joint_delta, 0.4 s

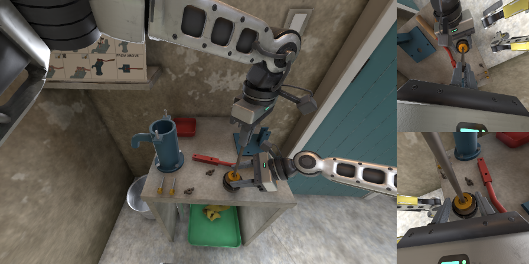R joints 65 63 -96 112 118 -26 117, 394 -109 63, 16 79 -59, 98 -20 0, 57. L joints 121 -9 -113 77 -52 74 121, 395 -105 233, 0 0 -100, -73 68 0, 7. Torso joints 352. Base. Head 3 41. Camera 125 4 493, 75 4 -66, 5 -100 0

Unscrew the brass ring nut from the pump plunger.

R499500500500500500500472 L502500502498502504499493 B500500500 E500499
